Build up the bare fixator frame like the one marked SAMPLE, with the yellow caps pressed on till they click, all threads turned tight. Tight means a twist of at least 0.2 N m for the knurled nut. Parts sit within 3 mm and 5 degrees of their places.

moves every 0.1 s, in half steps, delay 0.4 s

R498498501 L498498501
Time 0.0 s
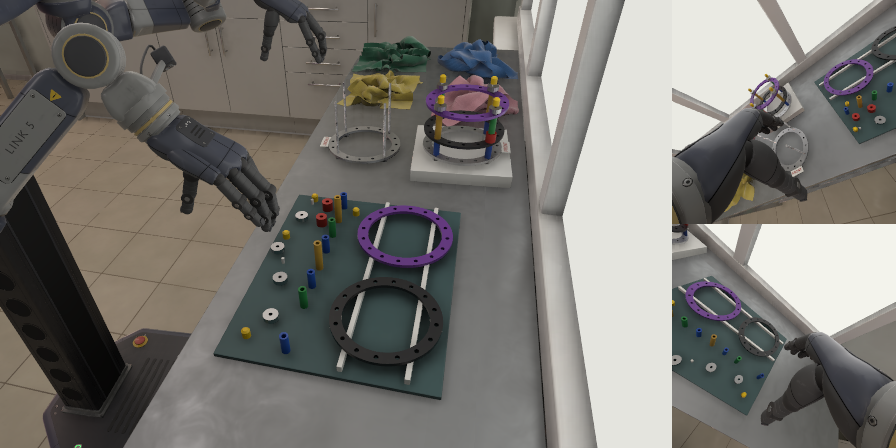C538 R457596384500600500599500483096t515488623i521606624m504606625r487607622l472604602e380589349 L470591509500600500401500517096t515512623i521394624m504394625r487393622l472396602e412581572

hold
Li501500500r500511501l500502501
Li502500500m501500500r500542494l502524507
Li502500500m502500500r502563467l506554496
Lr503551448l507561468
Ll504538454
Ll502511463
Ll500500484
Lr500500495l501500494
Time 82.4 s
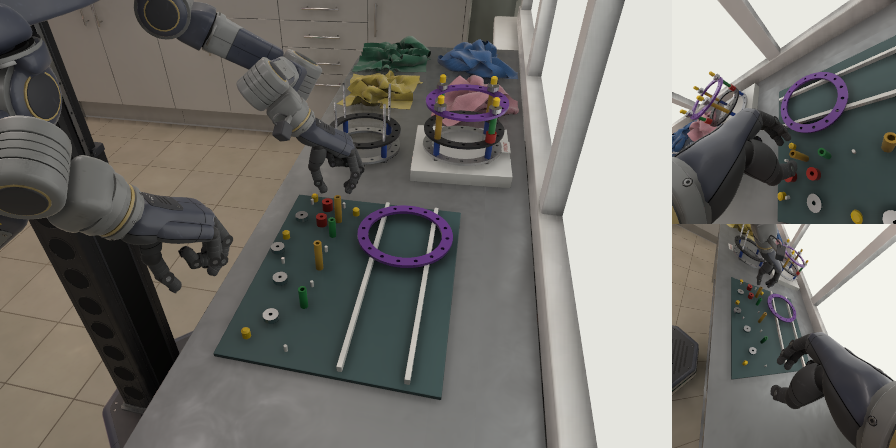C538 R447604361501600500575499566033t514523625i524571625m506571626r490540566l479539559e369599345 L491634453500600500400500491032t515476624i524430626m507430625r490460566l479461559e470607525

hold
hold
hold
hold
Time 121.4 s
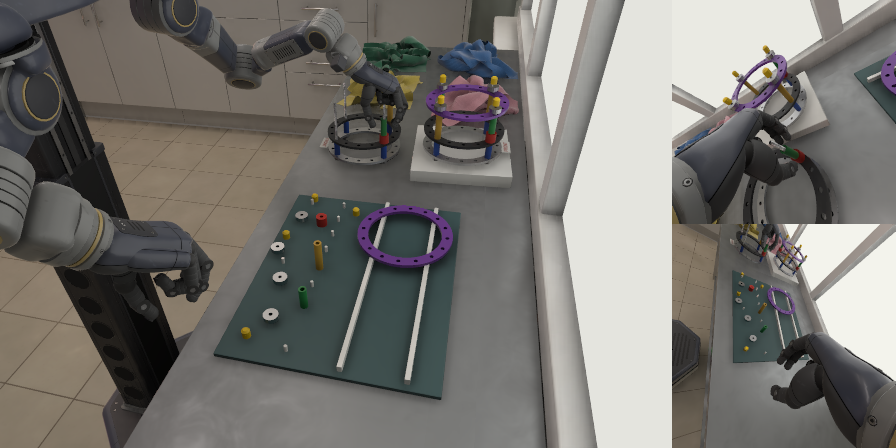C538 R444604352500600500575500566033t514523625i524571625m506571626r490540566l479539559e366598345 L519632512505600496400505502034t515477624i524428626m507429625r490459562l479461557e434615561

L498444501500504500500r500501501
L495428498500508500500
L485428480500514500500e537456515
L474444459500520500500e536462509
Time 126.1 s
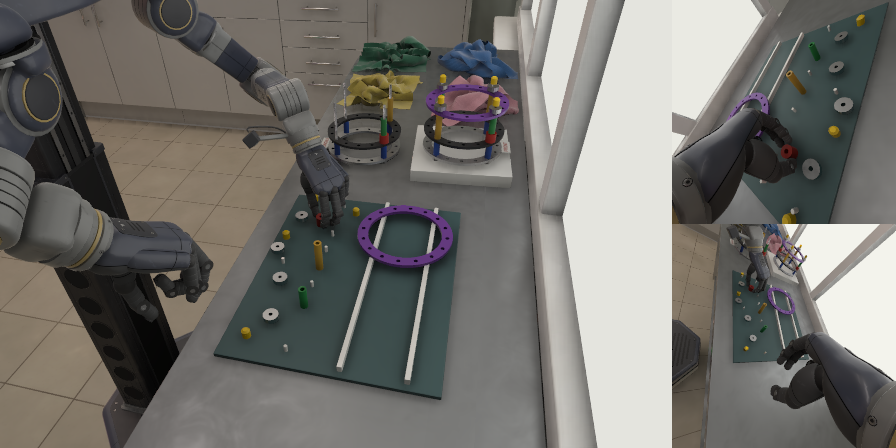C538 R444604352500600500575500566033t514523625i524571625m506571626r490540566l479539559e366598344 L483652451501600500442500582023t515472624i524436625m507434625r490460566l479461559e447619546

Lt500496499i500503499m500501499
Lt501490498i500506499m500501499r500499499l500499499
L499496503r500500497l501500497
L497478503500498500500t501491498m499503499l501499497e514490498
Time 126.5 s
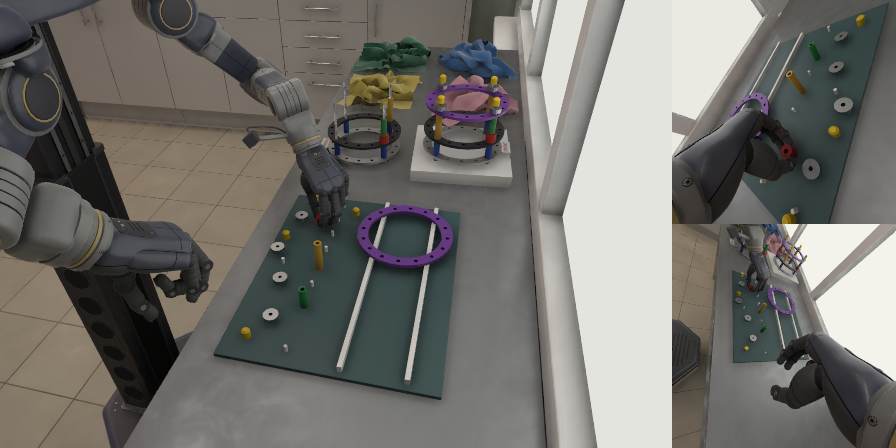C538 R444604352500600500575500566033t514523625i524571625m506571626r490540566l479539559e366598344 L483652451501600500442500582017t515471625i523439626m507439626r490460566l479461559e447619546

L497454503500494500500i499506498r500500497e524484496
L499432507500490500500m500504498r500500497l501499498e530480494
L501418519500486500500t501491498r500500497l500500498e532476498
L505424548500480500500i498506498r500500497l500500498
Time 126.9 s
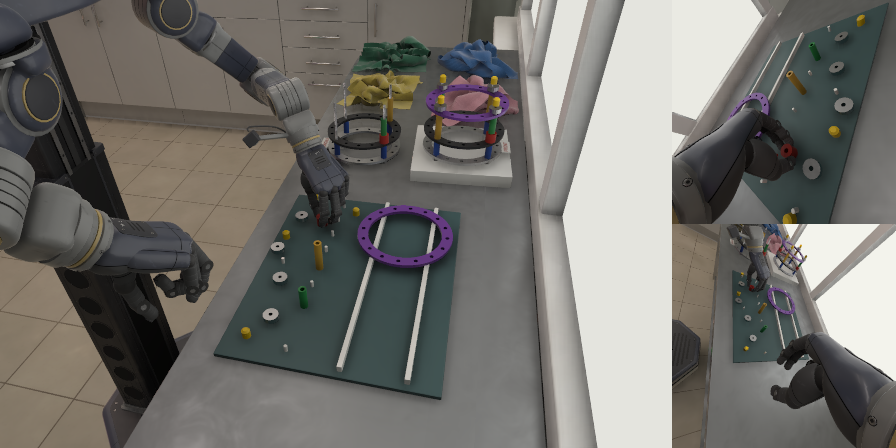C538 R444604352500600500575500566033t514523625i524571625m506571626r490540566l479539559e366598344 L483651451500600500442500581014t515469625i524440626m507439625r490460564l479461557e447619546

L509438577500474500500t502490497r500500497l500500498
L509452594500472500500t502489497i498507498l500499498
L510460600501472502500t502488497r500499498l500499498
L512462601501470502500r500499498e458488548
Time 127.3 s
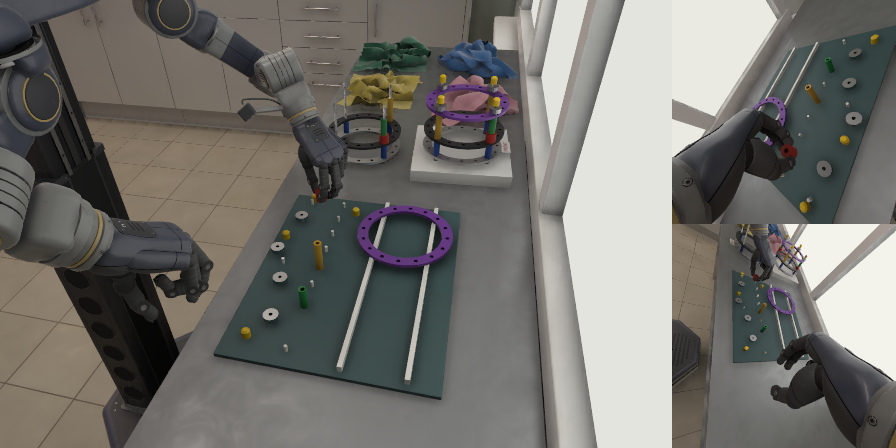C538 R444604352500600500575500566033t514523625i524571625m506571626r490540566l479539559e366598345 L484636454501600500435500576014t515469625i525440626m506440625r490460561l479460555e453615546

L514464600500470500500l500499499e457486547
L514464599500470500500e458488539
L512462599500470500500i498508497m500504498r499499499l500499499e460486534
L512462599501470502500e461484532
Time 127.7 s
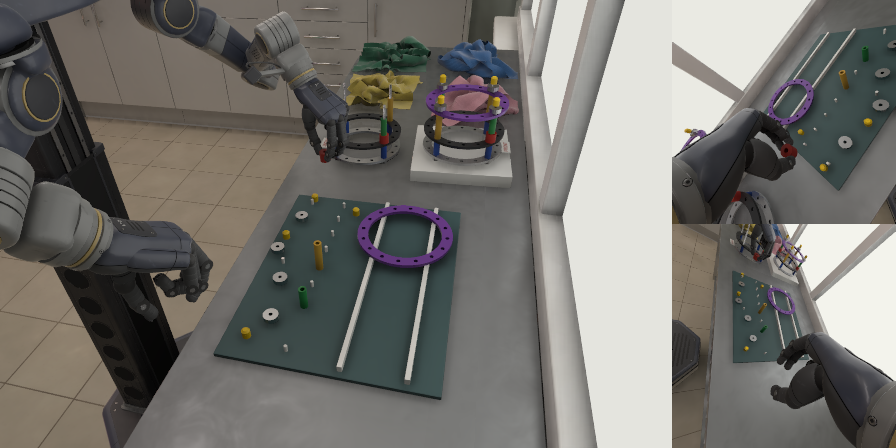C538 R444604352500600500575500566033t514523625i524571625m506571626r490540566l479539559e366598345 L487625475500600500420500560014t515468625i524440626m507440625r490460558l478459552e447613554

L512464599503470501500e465484530
L512468601502470499500r500498499e463486526
L512474601500470500500e462488523
L513480603500470500500e460490519
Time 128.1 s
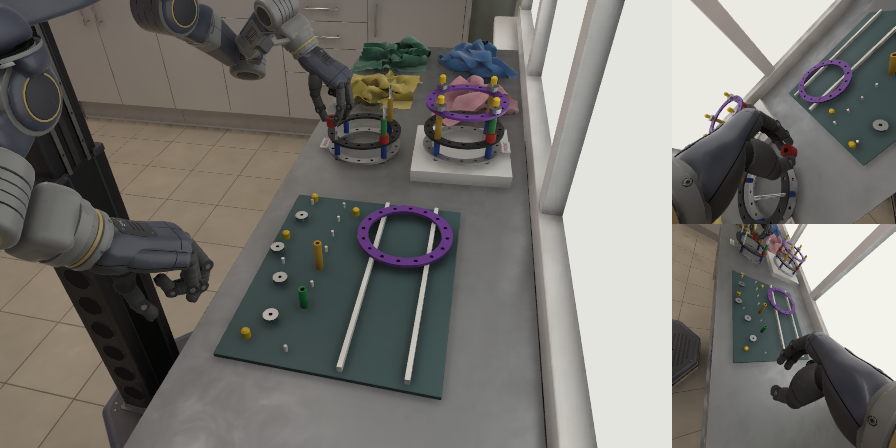C538 R444604352500600500575500566033t514523625i524571625m506571626r490540566l479539559e366598344 L490617496500600499408500540013t515468625i524440626m507440625r490459557l478458551e437610564

L513486603500470500500e461494515
L512492601500470500500e463496509
L509498594502472499500
L509508577502476499500
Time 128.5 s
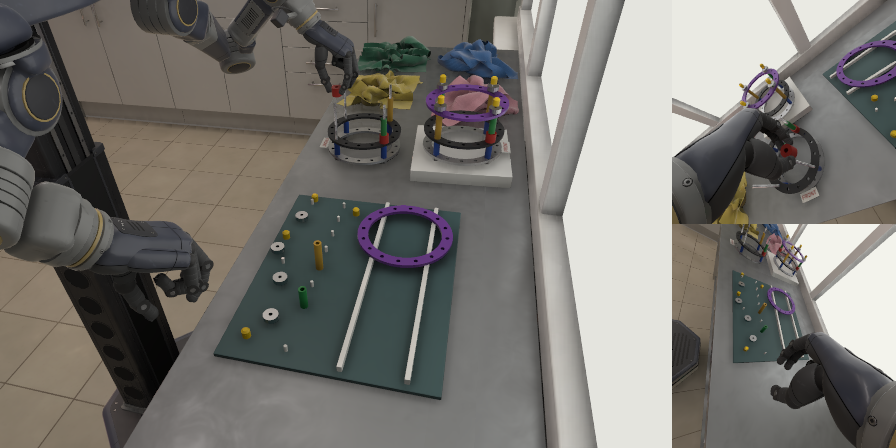C538 R444604352500600500575500566033t514523625i524571625m506571626r490540566l479539559e366598345 L493611518500600500402500518014t515468625i524440626m507440625r490457556l478458551e428608570

L507516558500480500500
L503524533500484500500
L499526513502490499500
hold
